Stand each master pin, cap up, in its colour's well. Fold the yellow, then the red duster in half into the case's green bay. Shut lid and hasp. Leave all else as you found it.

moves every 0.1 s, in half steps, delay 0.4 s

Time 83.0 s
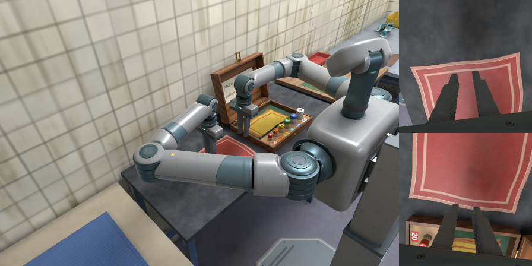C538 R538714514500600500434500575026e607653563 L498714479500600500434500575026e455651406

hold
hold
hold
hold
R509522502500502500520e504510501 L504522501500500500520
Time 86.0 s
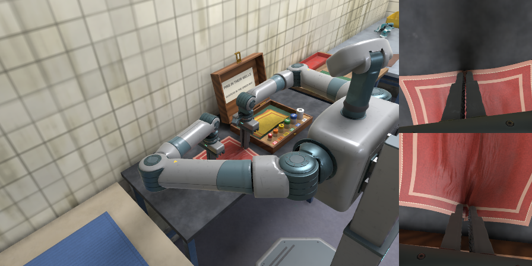C538 R541737516500600500434500575011e611666564 L499737480500600500435500576004e456663407

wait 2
R503472497 L503472497
R503436497 L503436497
R502396500 L502396498
R504372499 L502372498
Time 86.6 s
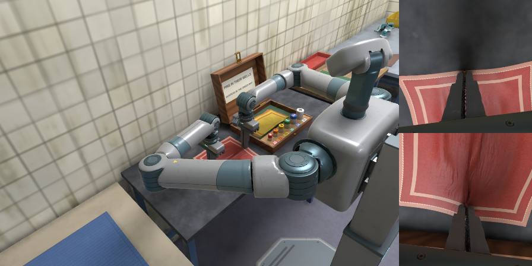C538 R541737516499600500434500575003e611666564 L499737480500600500434499575003e456663407

R504362499 L503362497
R502360500 L504360499e501416506
R505360503 L505360505
R511366512 L509366514
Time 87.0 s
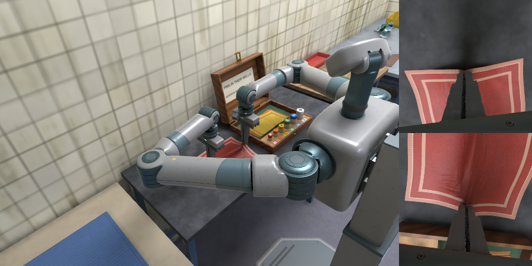C538 R541727516500600500434500575003e610662564 L499727480500600500434500575003e455659407

R527388539 L527388539
R544416570e565452517 L544416570
R558450598 L559450596
R566476615 L567474612
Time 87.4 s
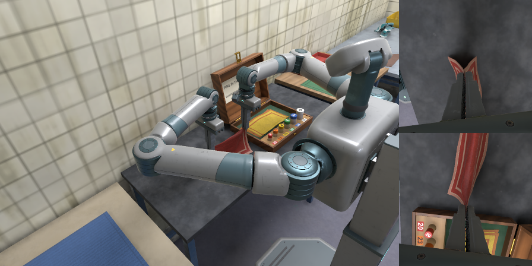C538 R541704516500600500434500575003e610648565 L499704480500600501434500575003e455646407

R569492620 L570490618e557486625
R571496620 L573496619e566488625
R571498620502498500500 L572498617e571492620
R571498620 L570498616e576496615
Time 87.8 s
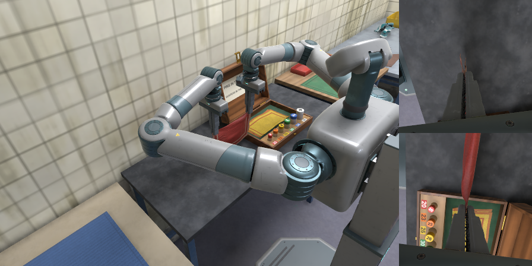C538 R547691528500600500434500575003e619639567 L505691491500600500434500575003e459637419

R571498620 L570498618502498500500e581498610
R568498618 L568500618e589498608
R568498618 L570500618
R568498618 L568500618
